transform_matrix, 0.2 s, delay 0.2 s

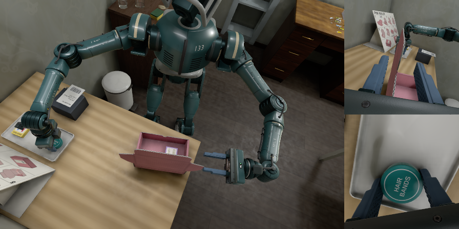R 542 -496 819, 3 -10 -99, -97 -26 -1, 57. L 585 135 1044, 1 -100 0, -100 -1 4, 40. Base. Camera 770 -29 1632, -51 3 -86, -13 98 12
right matrix: 0.253 -0.967 0.032 0.542 -0.962 -0.255 -0.100 -0.496 0.105 -0.005 -0.994 0.819; gripper: 0.057
left matrix: 0.042 -0.999 0.009 0.585 0.002 -0.009 -1.000 0.135 0.999 0.042 0.002 1.044; gripper: 0.040
base: 0.000 0.000 0.000

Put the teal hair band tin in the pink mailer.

right matrix: 0.252 -0.967 0.035 0.543 -0.962 -0.254 -0.100 -0.496 0.106 -0.009 -0.994 0.851; gripper: 0.054
